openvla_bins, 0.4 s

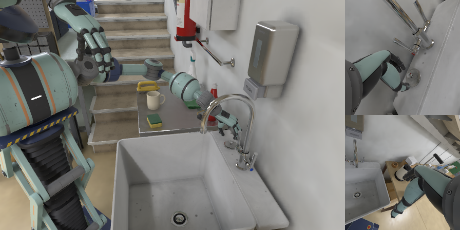R -198 -136 584, 0 85 52, 81 31 -50, 96, tips 15 -12 123, 21 106 124, 4 106 125, -13 107 122. L 271 95 1105, 20 74 64, -89 -13 43, 42, tips 15 -18 124, 24 -75 126, 7 -75 125, -10 -40 66. Camera 1025, 0 -85 -52

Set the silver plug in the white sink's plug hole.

128 128 128 128 128 128 255 128 128 128 128 128 128 128 128 128 128 128 128 129 129 128 130 128 128 111 128 128 128 128 128 128 128 128 128 128 128 128
